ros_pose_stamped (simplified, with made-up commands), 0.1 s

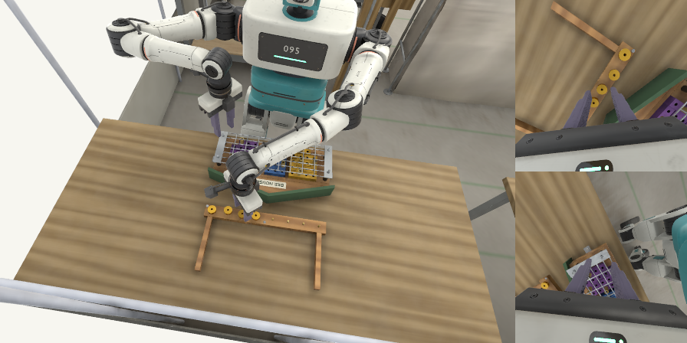R 329 -167 144, 0 0 -100, -85 53 0, 46. L 567 -37 68, 0 0 -100, -70 -72 0, 46. Base. Camera 882 58 878, -49 -9 -87, -24 97 4
right_pose: {position: {x: 0.3289, y: -0.1672, z: 0.1442}, orientation: {x: 0.487, y: -0.873, z: 0.001, w: 0.001}}
right_gripper: {position: 0.0455}
left_pose: {position: {x: 0.5671, y: -0.0366, z: 0.0680}, orientation: {x: -0.927, y: 0.376, z: -0.002, w: 0.001}}
left_gripper: {position: 0.0457}
base: {forward: 0.0000, left: 0.0000, turn_left: 0.000}

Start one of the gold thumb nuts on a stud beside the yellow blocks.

right_pose: {position: {x: 0.3288, y: -0.1672, z: 0.1443}, orientation: {x: 0.487, y: -0.873, z: 0.001, w: 0.001}}
left_pose: {position: {x: 0.5667, y: -0.0383, z: 0.0615}, orientation: {x: -0.927, y: 0.376, z: -0.002, w: 0.001}}
left_gripper: {position: 0.0427}
base: {forward: 0.0000, left: 0.0001, turn_left: 0.000}
